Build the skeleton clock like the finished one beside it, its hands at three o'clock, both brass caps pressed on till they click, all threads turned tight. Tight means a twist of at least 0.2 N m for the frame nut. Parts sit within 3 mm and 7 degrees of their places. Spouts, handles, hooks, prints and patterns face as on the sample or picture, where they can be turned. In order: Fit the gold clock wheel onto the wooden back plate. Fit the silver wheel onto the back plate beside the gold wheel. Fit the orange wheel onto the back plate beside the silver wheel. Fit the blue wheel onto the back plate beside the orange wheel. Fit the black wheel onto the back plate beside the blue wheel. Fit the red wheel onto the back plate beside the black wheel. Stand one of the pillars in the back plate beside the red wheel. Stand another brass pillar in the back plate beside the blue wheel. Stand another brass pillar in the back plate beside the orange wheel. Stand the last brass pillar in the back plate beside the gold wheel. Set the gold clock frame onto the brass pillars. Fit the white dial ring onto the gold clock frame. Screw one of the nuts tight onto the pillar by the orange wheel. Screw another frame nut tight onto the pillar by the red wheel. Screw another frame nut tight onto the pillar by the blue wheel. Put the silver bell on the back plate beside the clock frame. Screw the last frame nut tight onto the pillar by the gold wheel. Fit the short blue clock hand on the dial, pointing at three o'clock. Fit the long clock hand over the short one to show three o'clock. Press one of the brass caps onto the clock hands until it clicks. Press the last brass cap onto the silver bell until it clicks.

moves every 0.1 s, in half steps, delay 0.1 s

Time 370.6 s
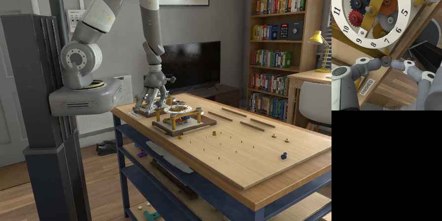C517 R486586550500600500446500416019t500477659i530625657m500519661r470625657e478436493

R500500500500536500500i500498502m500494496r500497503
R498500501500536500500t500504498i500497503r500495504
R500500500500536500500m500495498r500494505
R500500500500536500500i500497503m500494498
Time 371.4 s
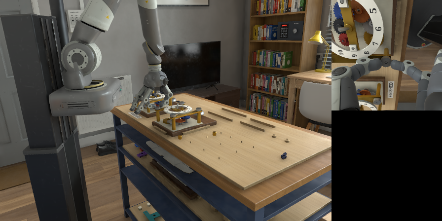C517 R486586550500600500409500459017t500477658i530614666m500518660r470616664e474434497

R501502502500536500500
R501502502500536500500t500507496m500489495r500497502
R501502502500534500500t500508496i500503497m500488495r500497502
R501502502500540500500
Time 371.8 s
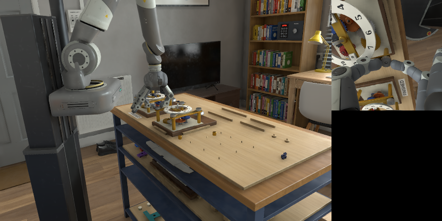C517 R486586550500600500402500483017t500478658i530614666m500518660r470613666e472433499

R501502502500566500500i500503498m500487494r500497502
R501502502500594500500t500509495m500486493
R501502502500606500500i500504497m500485493r500497502
R502502503500608500500
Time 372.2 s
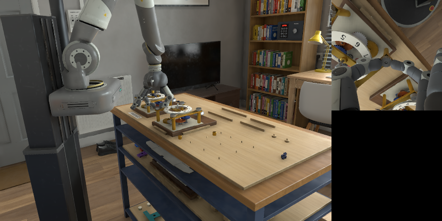C517 R486586551500600500408500539017t500478658i530614666m500518660r470610668e468432502

R502502503500608500500t500510495i500499500m500484492r500497502
R504502502500610500500
R504502502500610500500t500511494m500482491r500497502
R503502501500608500500
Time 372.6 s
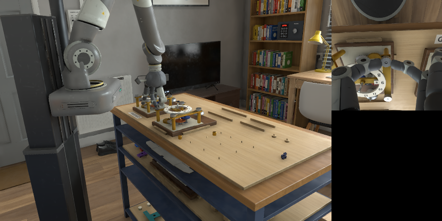C517 R486586551500600500467500594017t500478658i530610669m500518660r470607670e464431507

R504502500500608500500t500512493i500504497m500481490r500497502
R504502500500600500500
R504502500500562500500t500513493i500504497m500480489r500497501
R502502499500522500500
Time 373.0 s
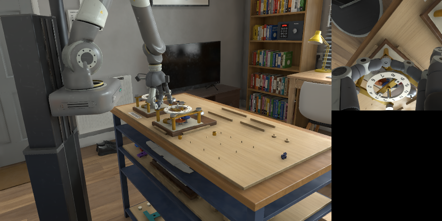C517 R486586551500600500543500590017t500478658i530608670m500518660r470604672e459430512

Rt500514492i500503498m500478488r500497501
hold
R500500500500500500500t500515491i500503498m500477487r500498501
hold
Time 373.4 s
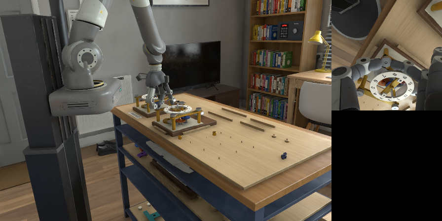C517 R486586551500600500545500589017t500478659i530609669m500518660r470602673e459430512

Rt500516490i500500499m500476485r500497502
hold
Rt500515491m500478487r500497501
R502502499500490500500t500506497i500503498m500490496r500500499
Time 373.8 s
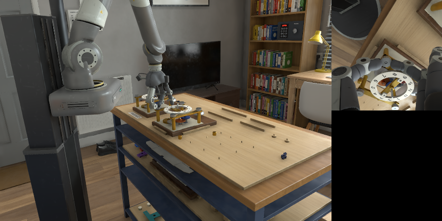C517 R486586551500600500545500589017t500478659i530605672m500518661r470599674e459430512

R502502499500476500500t500499500m500501500r500502499
R502502499500444500500t500498500m500502500
R502502499500408500500t500496500m500504500
R499502498500392500500t500496500m500504500
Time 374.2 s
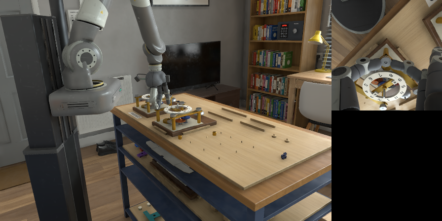C517 R487586551500600500515500599019t500476659i530607671m500519660r470601673e460430511

R497502499500390500500m500503500
R497500499500390500500t500500499i500507495m500502500r500512493
R499500498500390500500i500514490r500516490
R499500498500390500500i500512491r500518488
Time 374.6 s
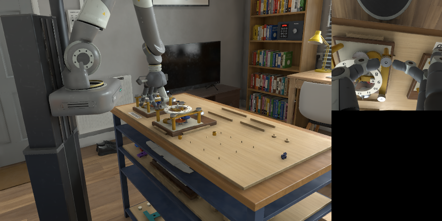C517 R486586551500600500436500577025t500474658i530609670m500522661r470606671e465431506

R499500498500390500500t500501500i500508494r500513490
R501500497500390500500i500505496r500509493
R501500497500390500500i500505495
R500500500501390502500i500505495r500503497
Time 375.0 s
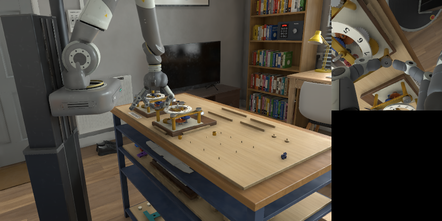C517 R486586550500600500400500502025t500475658i530619662m500522661r470623659e470433501

R502500499500390500500i500505496
R502500499500392500500r500501499
R500500500500394500500
R502500499500428500500i500505496
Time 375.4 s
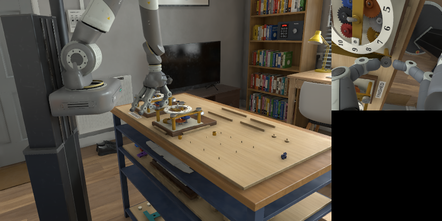C517 R486586550500600500432500427024t500475658i530621660m500523661r470624657e476436495

hold
R500500500500496500500i500502498
R498500501
Rt500503500m500497499
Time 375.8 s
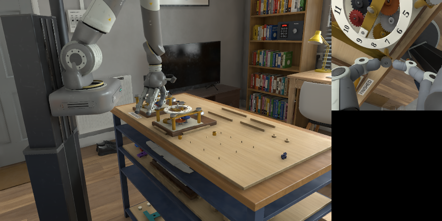C517 R486586550500600500450500413024t500475658i530625657m500523661r470625657e479437492

R498500501500504500500t500505500m500494499
R498498501500506500500
R498498501500516500500t500504500m500495500
R498500501500530500500t500500499m500498499
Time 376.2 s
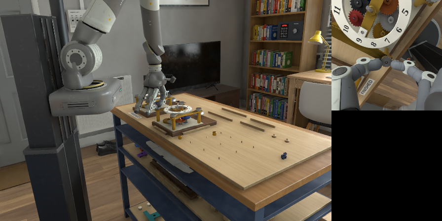C517 R486586551500600500447500415017t500478658i530625657m500519660r470625657e478437493

R498500501500560500500t500502498i500497503m500495497r500496503
R498502501500590500500t500504497i500495505m500493496r500494505
R498500501500604500500i500494505m500493497r500493506
R499500503500608500500t500506498i500496503m500492497r500495504
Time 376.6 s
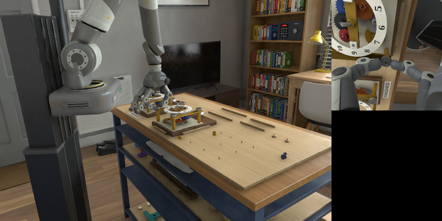C517 R486586551500600500407500463017t500477658i530620661m500518660r470620661e474435497

R499500503500608500500t500506497i500497502m500491496r500494505
R499500503500608500500i500496503r500495504
R501500502500608500500t500507496i500494504m500490495r500495503e471490529
R501500502500608500500
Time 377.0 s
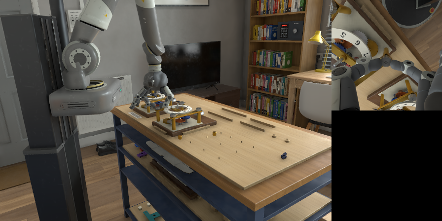C517 R486586551500600500406500535017t500478658i530617664m500518660r470614665e470433501

R501500502500608500500t500508496i500495503m500488494r500497502
R501500502500608500500
R501500502500608500500t500509495i500497502m500487493r500498502
R501500502500608500500
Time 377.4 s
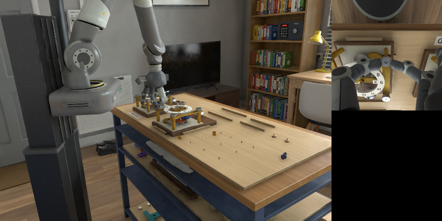C517 R486586551500600500463500593017t500477658i530611667m500518660r470611667e464431507

R500500500500608500500t500510495i500497502m500485493r500497502
R500500500500604500500
R500500500500570500500t500511494i500497502m500484492r500497502
R498502501500526500500
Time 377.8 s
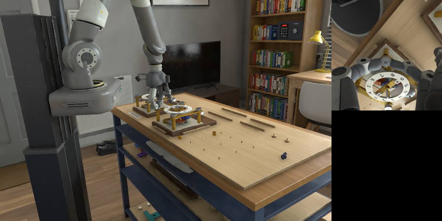C517 R487586551500600500540500592017t500477658i530608669m500517660r470609669e460430511

R498502501t500513493i500497502m500483490r500497502
hold
R500500500500500500500i500497502m500481489r500498501
hold
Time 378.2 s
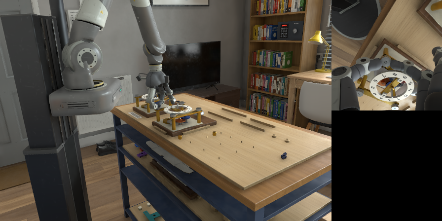C517 R487586551500600500545500589017t500477659i530605671m500517660r470606671e459430512

Rt500514492i500497502m500480488r500498501
Rt500515492i500497501r500497501
hold
R498500501500490500500t500507496i500499500m500490495r500499500
R498500501500478500500t500499500i500502499m500499500r500502499
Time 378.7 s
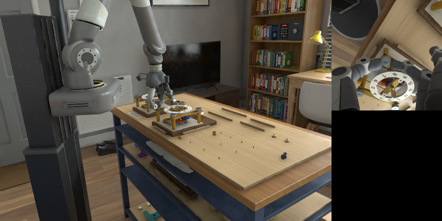C517 R487586551500600500544500590017t500478659i530601673m500517660r470602673e459430512

R498502501500450500500t500498500m500502500r500503499
R498502501500416500500t500497500m500503500
R498500501500396500500t500496500i500501500m500505500
R499500498500390500500
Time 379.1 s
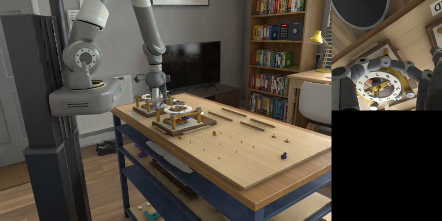C517 R486586551500600500498500600020t500476658i530603672m500519660r470605671e462431510

R499500498500390500500t500497500
R499500498500390500500t500501500i500510494m500502500r500509494
R499500498500390500500i500515490m500501500r500514490
R499500498500392500500t500502500i500515489r500515489
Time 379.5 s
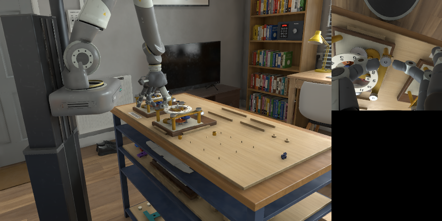C517 R486586551500600500423500564026t500473658i530608670m500522660r470609669e466432505

R499500498500392500500i500512491r500512491
R501500497500390500500i500508494r500507494
R501500497501390502500i500505496r500504497
R502500499501390502500r500501499
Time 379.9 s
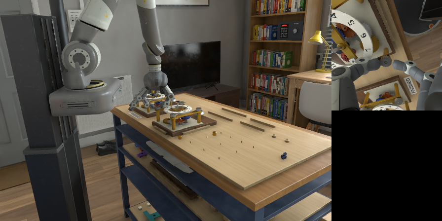C517 R486586551500600500401500485024t500475658i530624658m500522660r470623659e472433500

R502500499500390500500i500501499r500504496
R500500500502390499500r500503497
R500500500500420500500
R502500499500466500500i500502498r500503497
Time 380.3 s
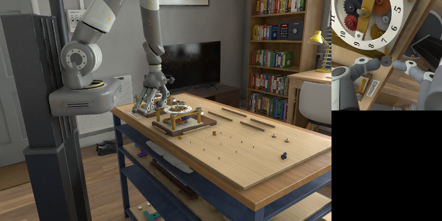C517 R486586551500600500443500418024t500475658i530623658m500522660r470622659e478436493

hold
hold
Rt500501500i500502498m500499500r500503497
R499500498500502500500t500505500m500495500
